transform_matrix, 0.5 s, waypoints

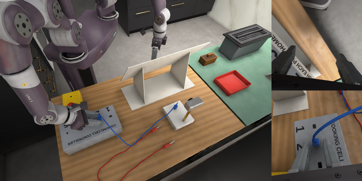R 256 -404 99, 45 44 -77, 69 -73 -1, 31. L 403 93 124, 0 0 -100, 0 100 0, 94. Base. Camera 512 -635 720, -18 57 -80, 95 32 1
right matrix: 0.567 0.687 0.454 0.256 0.524 -0.727 0.444 -0.404 0.635 -0.014 -0.772 0.099; gripper: 0.031
left matrix: -1.000 0.000 -0.002 0.403 0.000 1.000 0.002 0.093 0.002 0.002 -1.000 0.124; gripper: 0.094
base: 0.000 0.000 0.000

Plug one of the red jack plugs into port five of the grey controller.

right matrix: 0.561 0.692 0.455 0.256 0.519 -0.721 0.458 -0.402 0.645 -0.021 -0.764 0.100; gripper: 0.032
left matrix: -1.000 0.000 -0.001 0.403 0.000 1.000 0.000 0.094 0.001 0.000 -1.000 0.124
